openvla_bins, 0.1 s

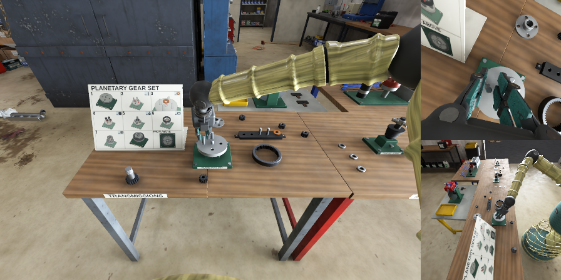R -31 -30 776, -4 48 88, 99 -10 10, 23. Base. Camera 1449, 0 -77 -64

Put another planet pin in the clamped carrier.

128 119 121 123 129 127 0 128 128 128
